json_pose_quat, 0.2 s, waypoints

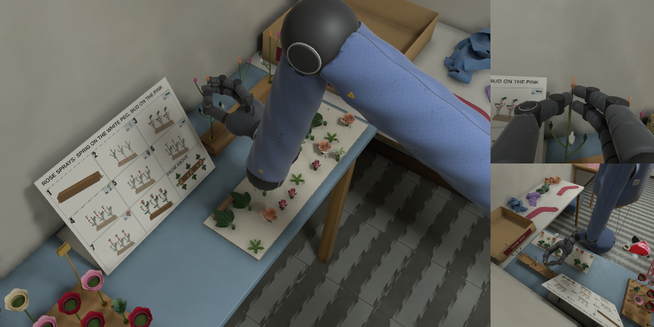R 468 -1011 247, 36 -93 3, -93 -36 2, 0, tips 0 -11 176, 15 10 178, -15 9 178. Base. Camera 730 -60 1183, -22 -58 -78, -94 35 0
{"arm": {"position": [0.468, -1.011, 0.247], "rotation": [0.411, 0.578, -0.390, 0.587], "gripper": 0.000, "thumb": [0.000, -0.011, 0.176], "index": [0.015, 0.010, 0.178], "middle": [-0.015, 0.009, 0.178]}, "base": [0.000, 0.000, 0.000]}

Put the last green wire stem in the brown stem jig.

{"arm": {"position": [0.468, -1.016, 0.243], "rotation": [0.410, 0.577, -0.390, 0.588], "gripper": 0.001, "thumb": [0.000, -0.005, 0.173], "index": [0.015, 0.007, 0.176], "middle": [-0.015, 0.004, 0.176]}}
